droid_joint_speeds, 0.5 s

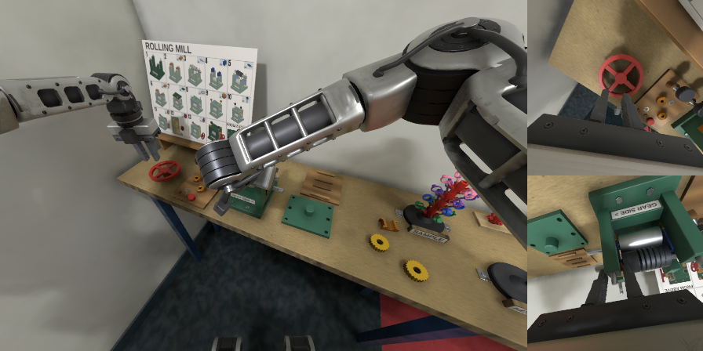R joints 104 0 -112 104 -117 94 -51, 455 -1 974, 64 -29 -71, 41 91 -1, 27. L joints 100 38 -117 52 -70 79 10, 575 356 941, 0 0 -100, 0 -100 0, 24. Torso joints 415. Base. Camera 122 -1 1292, 72 -1 -70, -1 -100 0

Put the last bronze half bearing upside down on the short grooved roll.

[0.04, 0.00, 0.04, 0.02, 0.05, 0.03, 0.00, 0.66, 0.00, 0.00, 0.00, 0.00, 0.00, 0.00, 0.00, 0.78, 0.000, 0.000, 0.000, 0.000]
